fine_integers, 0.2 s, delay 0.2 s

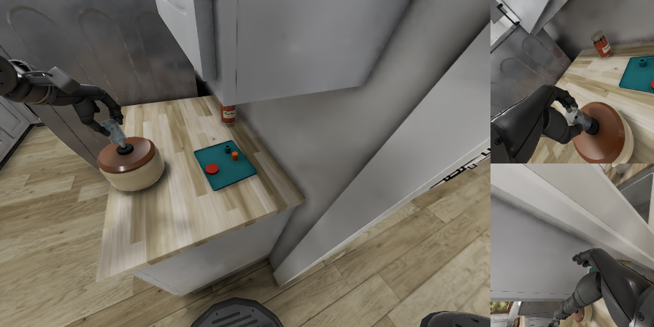R 249 -191 541, 79 61 -2, 56 -74 -37, 96, tips 15 -12 123, 21 106 124, 4 106 125, -13 107 122, -28 104 102. L 628 207 200, 12 -4 -99, -93 34 -13, 30, tips 16 -24 124, 25 -68 125, 7 -69 125, -10 -43 56, -22 -42 51. Base. Camera 181 -24 460, 66 -22 -72, -26 -96 6
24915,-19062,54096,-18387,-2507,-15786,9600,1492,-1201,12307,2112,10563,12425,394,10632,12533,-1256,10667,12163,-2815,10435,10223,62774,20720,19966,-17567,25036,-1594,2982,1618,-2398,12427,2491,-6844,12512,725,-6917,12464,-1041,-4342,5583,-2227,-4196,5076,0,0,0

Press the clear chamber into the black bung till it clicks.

24938,-19058,54093,-18383,-2508,-15790,9600,1492,-1201,12307,2113,10562,12425,393,10631,12533,-1256,10666,12164,-2815,10434,10224,62789,20751,17821,-17567,25032,-1608,1522,2198,-6912,10314,2091,-4510,11699,569,-4753,11559,-1053,-4364,5550,-2190,-4195,5078,-11,-16,1
